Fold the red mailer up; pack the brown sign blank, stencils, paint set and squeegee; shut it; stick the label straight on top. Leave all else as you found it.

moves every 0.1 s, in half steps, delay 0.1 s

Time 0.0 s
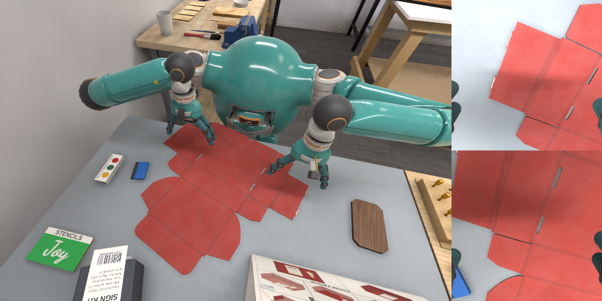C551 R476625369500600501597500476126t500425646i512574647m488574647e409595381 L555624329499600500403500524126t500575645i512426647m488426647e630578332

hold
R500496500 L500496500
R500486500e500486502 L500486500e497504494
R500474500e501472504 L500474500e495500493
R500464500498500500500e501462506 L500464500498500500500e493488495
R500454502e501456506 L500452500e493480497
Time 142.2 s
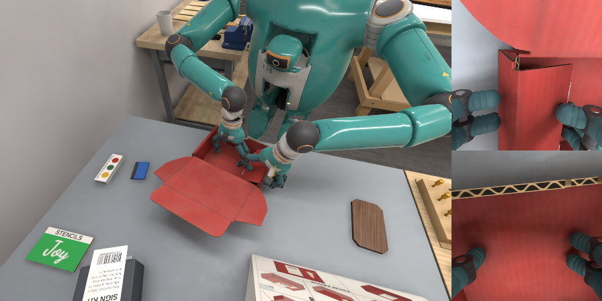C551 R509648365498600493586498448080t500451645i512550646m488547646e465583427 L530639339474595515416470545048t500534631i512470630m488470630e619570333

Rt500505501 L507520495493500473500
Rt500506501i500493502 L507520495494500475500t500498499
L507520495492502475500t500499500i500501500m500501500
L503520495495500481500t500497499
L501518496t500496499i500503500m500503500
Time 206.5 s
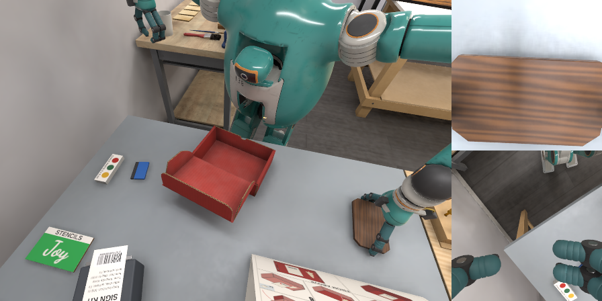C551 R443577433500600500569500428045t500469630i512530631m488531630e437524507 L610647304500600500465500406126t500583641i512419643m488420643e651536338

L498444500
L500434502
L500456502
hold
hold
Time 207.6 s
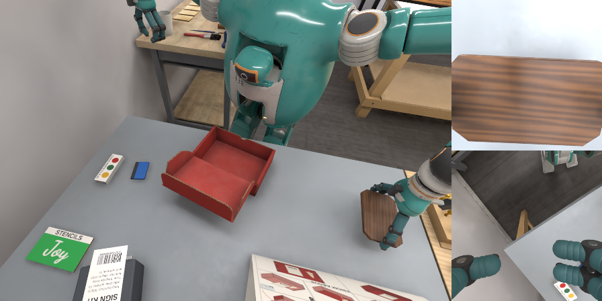C551 R443577433500600500569500428045t500469630i512530631m488531630e437524507 L608632305500600500462500407126t500583641i512419643m488420643e654529345

L422428541502544500500
L418424542502546500500t500485506m500512504
L416426544502546500500
L413430547500546500500
L409438548500548502500
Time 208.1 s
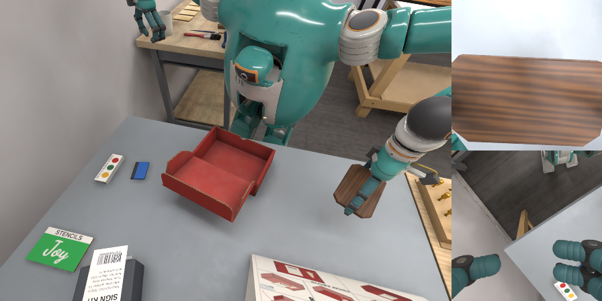C551 R443577433500600500569500428045t500469630i512530631m488531630e437524507 L585610317501600500426500433126t500583641i512420643m488420643e651529341

L400454543502548502500
Re500500498 L392470542502546500500e417522415
L390488547502546500500e396522414
L392500555500546500500e388522421
L399514562500546502500e380524435
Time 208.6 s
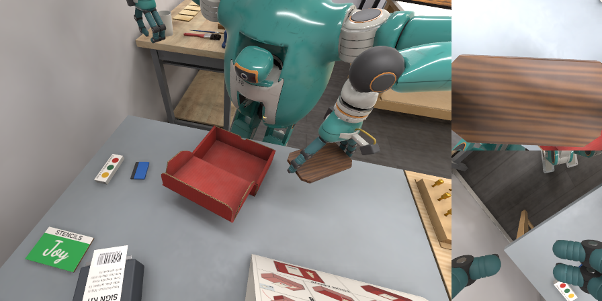C551 R443577433500600500569500428045t500469630i512530631m488531630e437524507 L560601328500600500405500468126t500583641i512420643m488420643e634534324

L404526567500546502500
L405542563502546500500
L404550555502546500500
L407554550500544502500
L413556547500544502500
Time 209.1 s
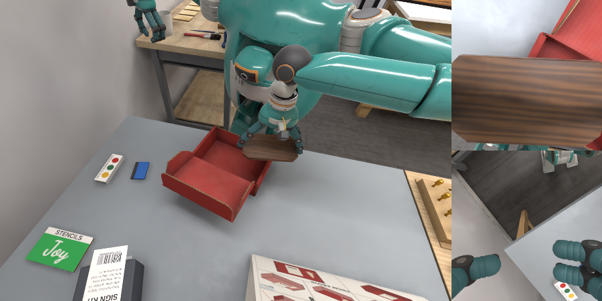C551 R443577433500600500569500428045t500469630i512530631m488531630e437524507 L530611346501600500401501517126t500583641i512420643m488420643e591547309

L428550540500538502500e406536506
L442540532500530502500e427524510
L453528524500522502500
L466520518500516502500
L483512509500510502500
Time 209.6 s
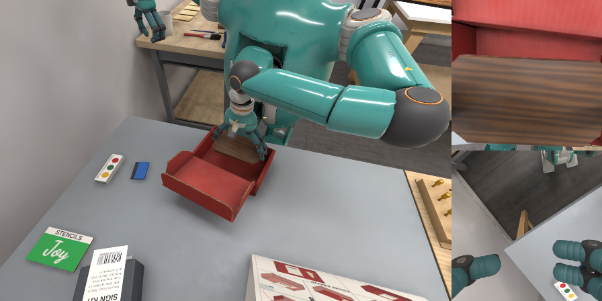C551 R443577433500600500569500428045t500469630i512530631m488531630e437524507 L513622355500600500410500544126t500583641i512420643m488420643e573553311

L494504503
hold
hold
L500534498
L497570496
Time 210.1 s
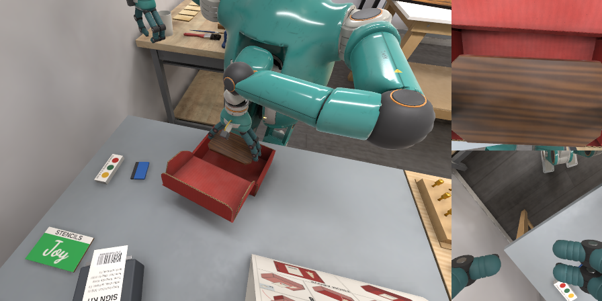C551 R443577433500600500569500428045t500469630i512530631m488531630e437524507 L511624357499600500412499548126t500583641i512420643m488420643e570554311

L497582496
L500576498
L500564500
L500548500
L500526500
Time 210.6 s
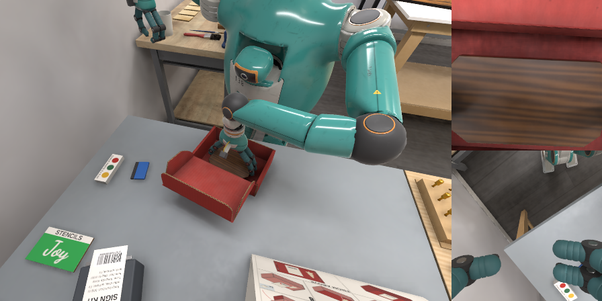C551 R443577433500600500569500428045t500469630i512530631m488531630e437524507 L510645356500600500412500547126t500583641i512420643m488420643e570568313

hold
L500500500
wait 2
L500504500
L500508500
L500508500
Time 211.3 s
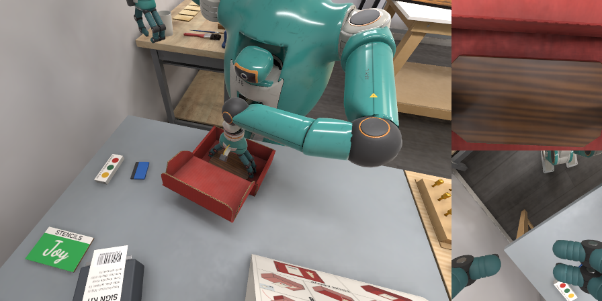C551 R443577433500600500569500428045t500469630i512530631m488531630e437524507 L510647356500600500412500548126t500583641i512420643m488420643e569570313

L500508500
L502510500
L502510500
L500498500
hold
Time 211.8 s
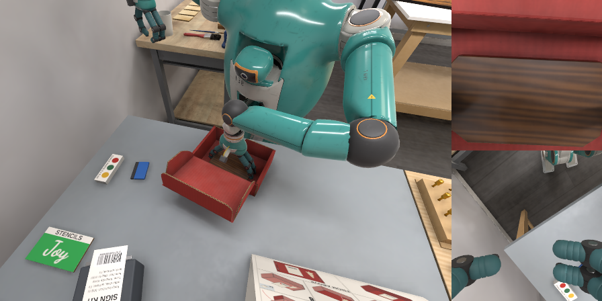C551 R443577433500600500569500428045t500469630i512530631m488531630e437524507 L510648356500600500412500548126t500583641i512419643m488420643e569570313

hold
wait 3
Lt500491504i500506503m500507503
Lt500499500i500501500m500501500
Lt500501499i500499499m500499499
Lt500503498i500497498m500497498
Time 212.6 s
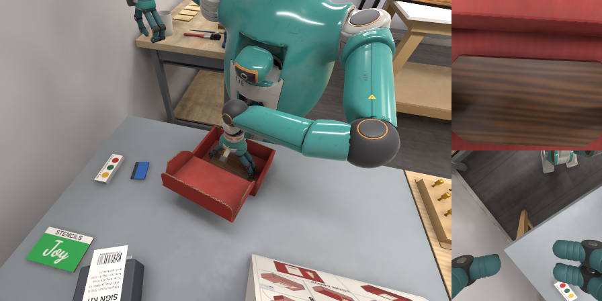C551 R443577433500600500569500428045t500469630i512530631m488531630e437524507 L510648356500600500412500548126t500584640i512419643m488419642e569570313

Lt500503498i500496498m500496498
Lt500505497i500494496m500495497
Lt500503498m500496497
Li500497498
Li500499499
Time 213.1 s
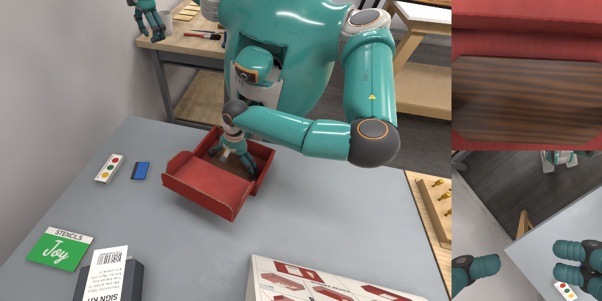C551 R443577433500600500569500428045t500469630i512530631m488531630e437524507 L510648356500600500412499548126t500588637i512413639m488414639e569570313

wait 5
L500498500
L500490500
L500486500
hold
hold
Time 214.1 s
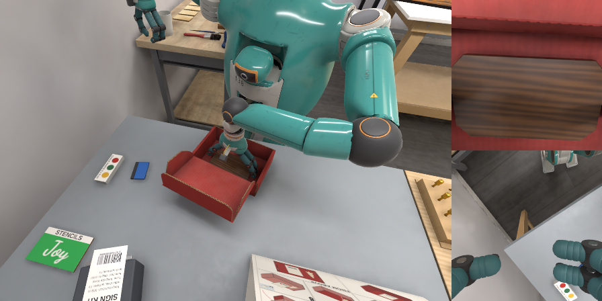C551 R443577433500600500569500428045t500469630i512530631m488531630e437524507 L510646356499600500412499547126t500588637i512412638m488413638e570569313

hold
Rt500499502i500502502m500501502
Rt500491509i500510509m500509509
Rt500476516i500525516m500525516
Rt500463514i500537514m500537514
Rt500465507i500533507m500533508
Rt500481501
Rt500491499m500508500
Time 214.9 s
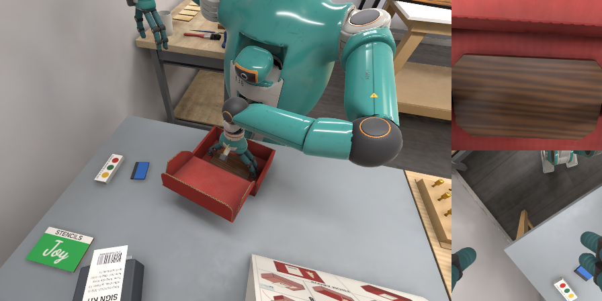C551 R443577433500600500569500428114t500434647i512566647m488566647e437524507 L510646356500600500412500548126t500588637i512412638m488413638e570569313

Rt500497499i500502500
Ri500501500
R487508496500510500500t500509500i500491500m500493500 L500484500
R459522487500532500500t500513500i500487500m500488500 L500454500
R438534478500548500500 L502422500
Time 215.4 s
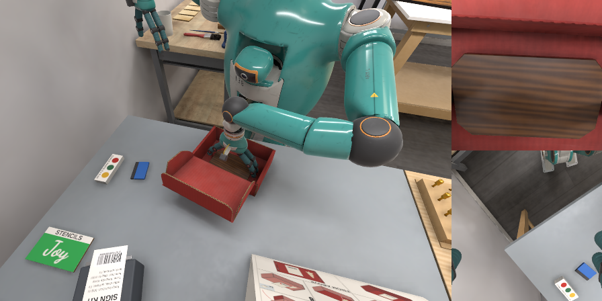C551 R442578432500600500567500426126t500427646i512572647m488573647e437524507 L510645356500600500412500548126t500588637i512412638m488413638e570568313

R427538474500556500500t500501499i500496499m500497499 L510402496
R422540472500560500500t500499500i500498500m500497499 L525394490
R422540472500560500500t500499500 L546400482500498498500
R425540474500560500500t500503500 L567412475
R425540474498560502500t500504501i500496501m500497501 L582426470
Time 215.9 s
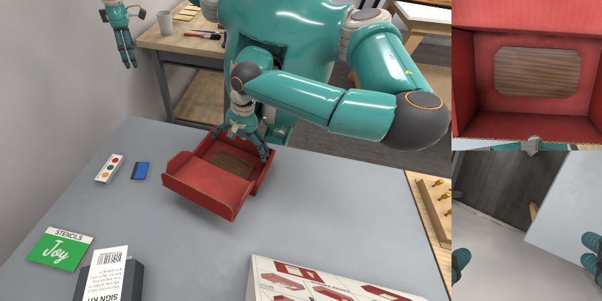C551 R422588426501600501520500402108t500436646i512561646m488561647e430529499 L516619354499600500412500547126t500588637i512412638m488413638e577553310

R424542472498560502500t500502500i500500501m500500501 L587434463e612446502
R424540472500560500500i500501500m500501500 L583436454502498498500e617450511
R422540472500560500500m500501500 L578438446e617456521
R422542472500560502500 L580440442e617458533
R425540474500560502500 L582438444
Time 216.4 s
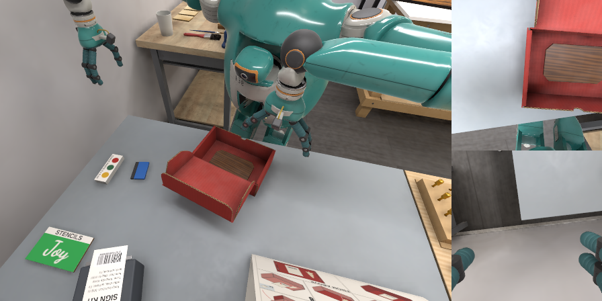C551 R401600418502600500463501407105t500439646i512560647m488560647e422538489 L539600343500600500411500546126t500588637i512412638m488413638e608539312

R425540474500560502500 L585440451500498500500
R427540474500558500500 L589442461
R431536475498552500500 L591446475
R439530478498546502500e488520455 L585452490
R452524482500538502500 L574462504
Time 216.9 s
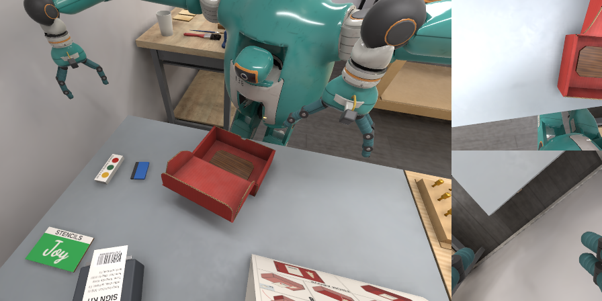C551 R379612411502600500417501444105t500439646i512561647m488561647e416550473 L565582330499600500411500545126t500588637i512412638m488413638e643528333

R467516487500524502500 L558470507502498498500
R485506494498510502500 L543474503
L529482501
hold
L502500500
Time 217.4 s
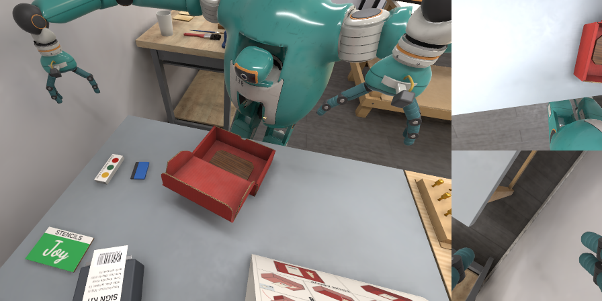C551 R373615409500600500410500457105t500439646i512561647m488561647e415551470 L578575332500600500410500544126t500588637i512412638m488413638e652526344

hold
hold
B500499502
B500496508
B501492517
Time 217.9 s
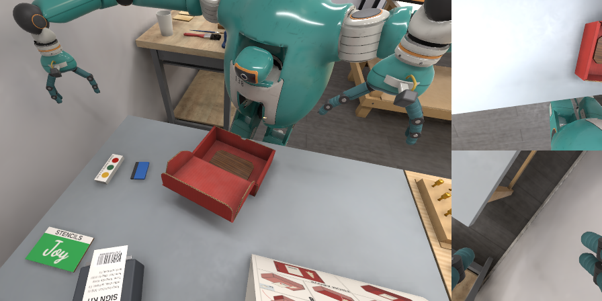C551 R373615408500600500410500457105t500439646i512561647m488561647e414551469 L579575332500600500410500544126t500588637i512412638m488413638e652526345

B501487527
B501482536
B502478544
B503475551
B503472558
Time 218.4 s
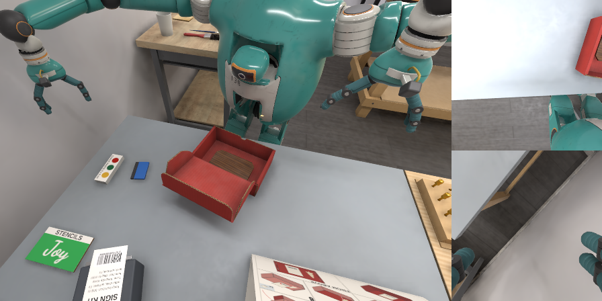C551 R370615390500600500416500445105t500439646i512561647m488561647e401551454 L583575341500600500405500532126t500588637i512412638m488413638e654526366

B503469564
B504467569
B504466573
B505465575
B505464575
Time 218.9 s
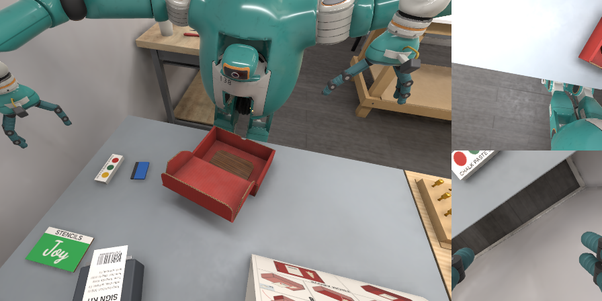C551 R370615357500600500431500427105t500439646i512561647m488561647e387551429 L589575359500600500400500509126t500588637i512412638m488413638e653526397

B504463576
B504464575
B504465572
B504467568
B504470563
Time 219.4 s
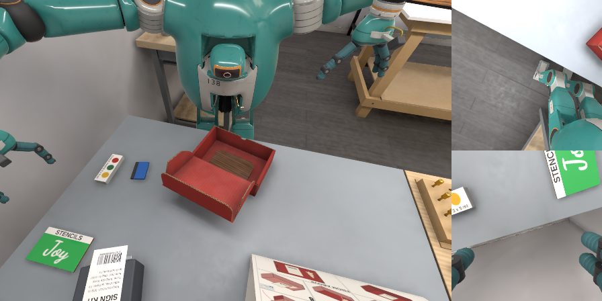C551 R380615318500600500455500411105t500439646i512561647m488561647e376551392 L589575382500600500402500480126t500588637i512412638m488413638e640526437

B503473557
B502476550
B502479543
B502483535
B501488526
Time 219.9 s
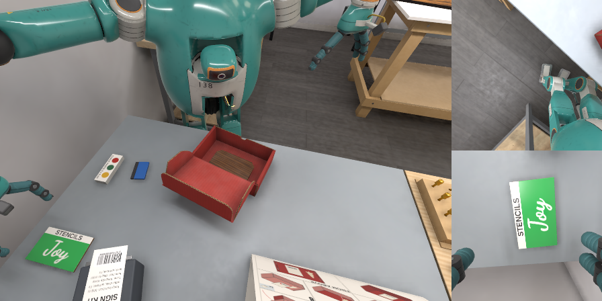C551 R395615292500600500474500403105t500439646i512561647m488561647e375551363 L586575398500600500408500460126t500588637i512412638m488413638e624526462

B500493516
hold
hold
hold
hold
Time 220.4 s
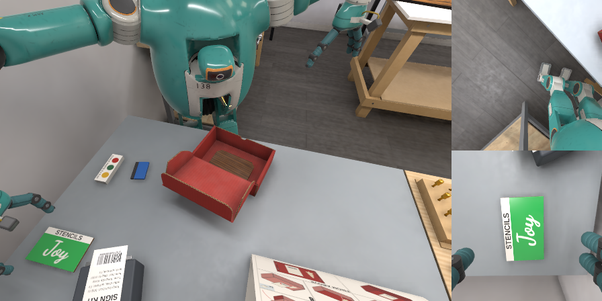C551 R399615286500600500480500402105t500439646i512561647m488561647e376551356 L585575403500600500411500455126t500588637i512412638m488413638e619526468

hold
hold
hold
R500530502
R499562504
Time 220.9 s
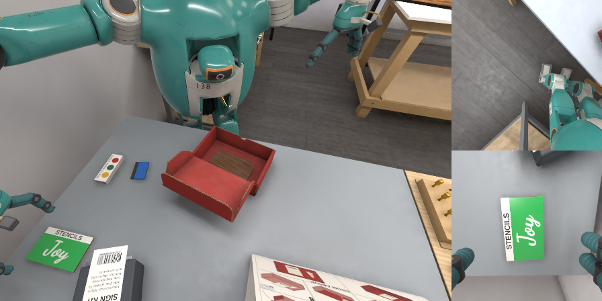C551 R399615286500600500480500402105t500439646i512561647m488561647e376552356 L585575403500600501411500455126t500588637i512412638m488413638e619526468

R497582505500502500500
R498586502
R500582502
R498568502
R498552502
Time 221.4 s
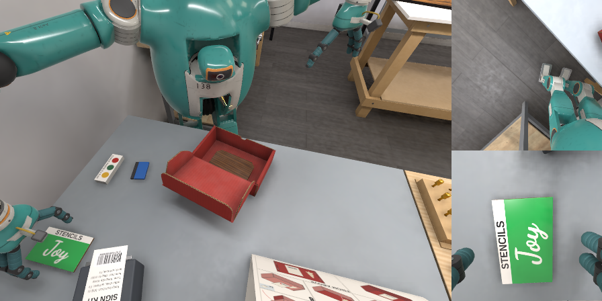C551 R399635287500600500479500402105t500439646i512561647m488561647e376560355 L585575402500600501411500455126t500588637i512412638m488413638e619526468

R500540500
R502522500
hold
R500500500
hold
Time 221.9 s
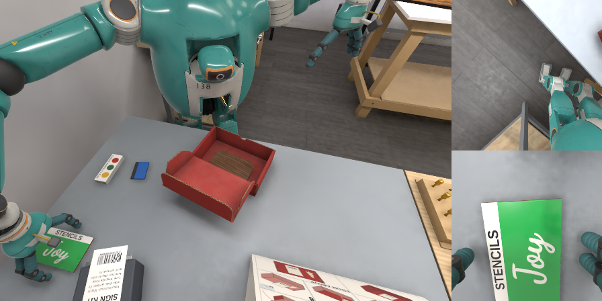C551 R399644287500600500479500402105t500439646i512561647m488561647e377564355 L585575403500600500411500455126t500588637i512412638m488413638e619526468

hold
R498502500
R494504503
R492506503
R494506501
R494506501
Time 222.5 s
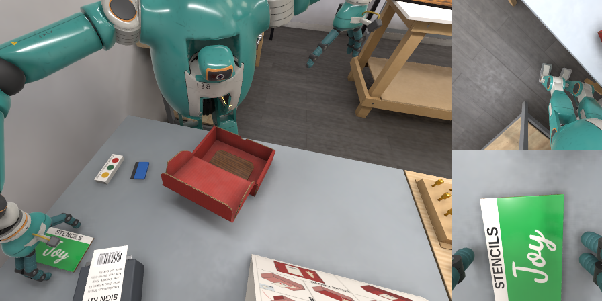C551 R398645287500600500479500402105t500439646i512561647m488561647e377565355 L585575403500600501411500455126t500588637i512412638m488413638e619526468

R494506503
R496508503
R498510500
R500512500
R500512500
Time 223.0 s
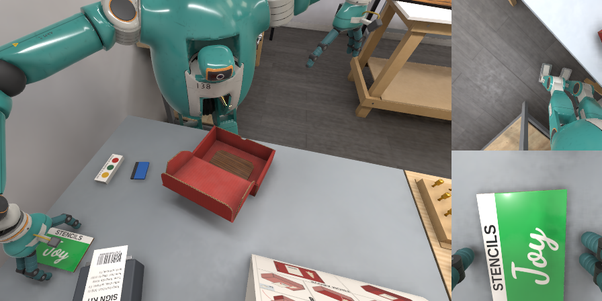C551 R397648288500600500479500402105t500439646i512561647m488561647e377566356 L585575402500600501411500455126t500588637i512412638m488413638e619526468

R500512500
R500512500
R500500500
hold
hold
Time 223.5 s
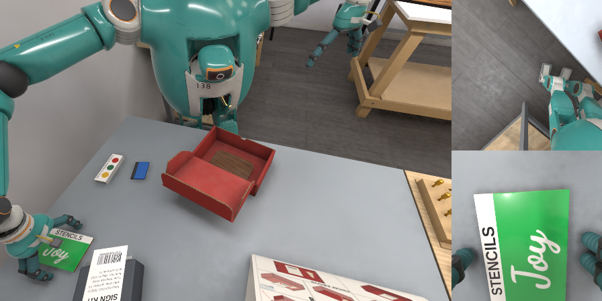C551 R397649288500600500479500402105t500439646i512561647m488561647e377567356 L585576402500600501411500455126t500588637i512412638m488413638e619526468

hold
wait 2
Rt500506500i500495500m500496500
R500502500t500512500i500488500m500489500
R500506500t500512500
R500508500i500489500m500489500
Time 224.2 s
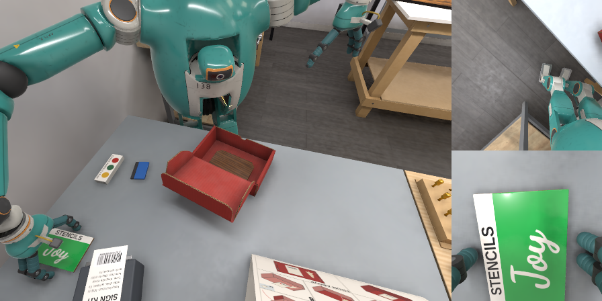C551 R397649288500600500479500402091t500445645i512552647m488554647e377567356 L585575403500600500411500455126t500588637i512412638m488413638e619526468

Rt500507500i500495500m500495500
Ri500496500m500495500
Rt500503500m500494500
Rt500496500i500499500
R500506502t500501501i500498500m500498501
Rt500505501i500495500m500497501
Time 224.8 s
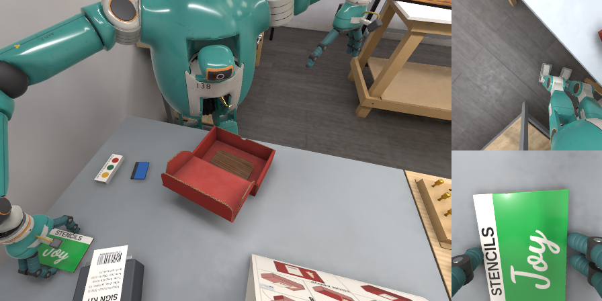C551 R397649288500600500479500402083t500448646i512546647m488550646e377567355 L585575403500600501411500455126t500588637i512412638m488413638e619526468

Rt500508501i500494500m500495501
R500508502t500507500m500494500
Ri500494500
Rm500494500
hold
Rt500507500i500493500
hold
R500506502
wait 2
R494506503
R475508506
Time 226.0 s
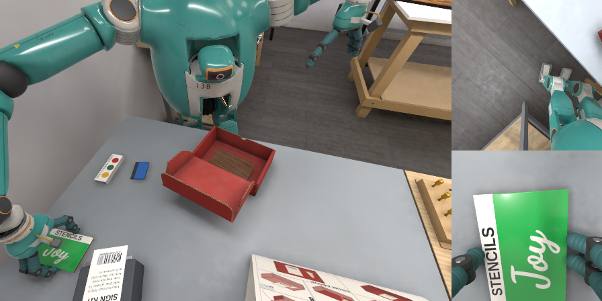C551 R397649288500600499479500402080t500450645i512546646m488547646e377567356 L585575403500600501411500455126t500588637i512412638m488413638e619526468

R453508512502502502500
R444508515502504502500
R442508516
R442510516500504500500
R442510516
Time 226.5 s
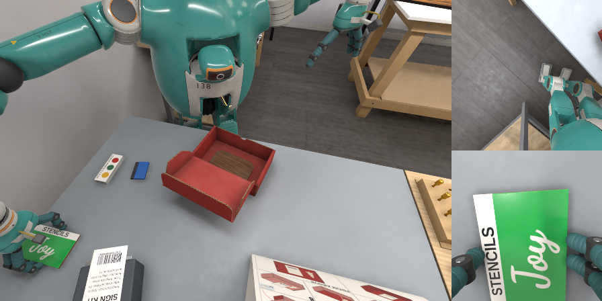C551 R384649291500600499477499403080t500449645i512546646m488547646e372565360 L585575403500600500411500455126t500588637i512412638m488413638e619526468

R444508515
R448508515
R467508510
hold
Rt500507500i500492500
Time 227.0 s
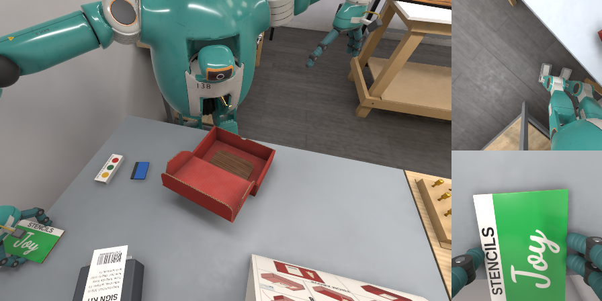C551 R374649293500600499476499403080t500450645i512546646m488547646e370564363 L585575403500600501411500455126t500588637i512412638m488413638e619526468

hold
Rt500505500i500494500
R496504503t500501500i500498500m500499500
R496502503t500499500i500501500m500501500
R496500501t500497500i500503500m500503500
R498500500t500497500i500504500m500504500
R500498500t500496500i500506500m500506500
